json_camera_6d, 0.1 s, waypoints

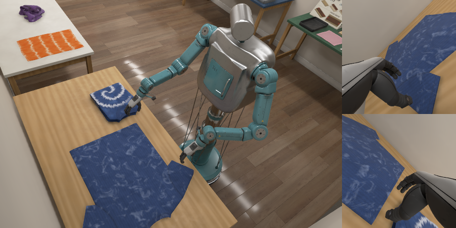R -252 -13 1758, -12 66 74, -81 36 -45, 62, tips 15 8 125, 21 85 125, 4 85 125. L 99 263 1570, -12 66 75, 82 -37 45, 61, tips 15 -9 125, 21 -85 125, 4 -85 125. Base. Camera 1504, 12 -66 -75
{"right": {"position": [-0.252, -0.013, 1.758], "rotation": [0.567, 0.661, -0.491, -0.815, 0.364, -0.452], "gripper": 0.062, "thumb": [0.015, 0.008, 0.125], "index": [0.021, 0.085, 0.125], "middle": [0.004, 0.085, 0.125]}, "left": {"position": [0.099, 0.263, 1.570], "rotation": [-0.565, -0.661, 0.493, 0.817, -0.365, 0.447], "gripper": 0.061, "thumb": [0.015, -0.009, 0.125], "index": [0.021, -0.085, 0.125], "middle": [0.004, -0.085, 0.125]}, "base": [0.000, 0.000, 0.000]}

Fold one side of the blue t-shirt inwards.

{"right": {"position": [-0.256, 0.007, 1.782], "rotation": [0.560, 0.664, -0.496, -0.820, 0.359, -0.445], "gripper": 0.062, "thumb": [0.015, 0.008, 0.125], "index": [0.021, 0.085, 0.125], "middle": [0.004, 0.086, 0.125]}, "left": {"position": [0.095, 0.283, 1.593], "rotation": [-0.560, -0.664, 0.497, 0.821, -0.359, 0.445], "gripper": 0.061, "thumb": [0.015, -0.009, 0.125], "index": [0.021, -0.085, 0.125], "middle": [0.004, -0.085, 0.125]}, "base": [0.000, 0.000, 0.000]}
